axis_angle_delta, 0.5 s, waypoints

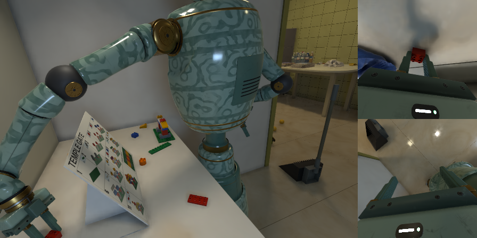R 26 -334 732, -34 -30 -89, -62 78 -3, 110. L 31 694 781, -30 -23 -93, 61 -79 0, 31. Base. Camera -492 624 1240, 72 -59 -37, -66 -75 -8

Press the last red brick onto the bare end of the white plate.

right position: 0.0 0.0 0.0
left position: 0.3 0.0 2.6; rotation: 0.85 0.33 -0.40 0.3; gripper: 2.1
base: 0.0 0.0 0.0
